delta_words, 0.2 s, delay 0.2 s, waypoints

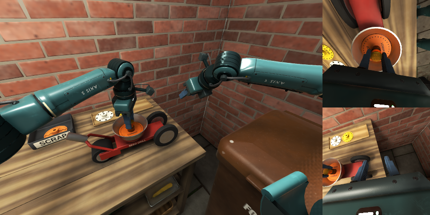R 109 258 472, -31 73 61, 89 0 45, 48. L -123 336 385, -1 100 1, -5 1 -100, 30. Base. Camera 480, 0 57 82, 100 0 0

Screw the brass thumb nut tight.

R left 1 down 1 tipaway 0 L right 0 tipnear 1 cw 51 tipleft 1 close 30 B500500500
